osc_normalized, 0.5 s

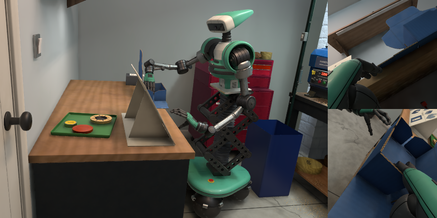R 512 -128 838, 2 3 -100, 4 100 4, 96, tips 15 -37 106, 21 129 107, 4 131 108, -12 131 105, -31 125 83. L 425 258 765, 91 -30 -29, -28 10 -96, 96, tips 15 12 123, 21 -104 125, 4 -106 125, -12 -107 121, -28 -105 102. Base. Camera 854 1798 1303, -22 -93 -28, -98 20 8

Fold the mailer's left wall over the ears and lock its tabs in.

[0.000, 0.000, 0.000, 0.000, 0.000, 0.000, -1.00, 0.000, 0.000, 0.000, -0.007, 0.000, -0.007, 0.000, 0.000, 0.000, 0.000, 0.000, 0.000, 0.000, 0.000, 0.000, 0.192, 0.021, 0.230, 0.025, 0.048, -0.091, -1.00, 0.000, 0.000, 0.000, 0.000, 0.000, 0.000, 0.000, 0.000, 0.000, 0.000, 0.000, 0.000, 0.000, 0.000, 0.000, 0.000, 0.000, 0.000]
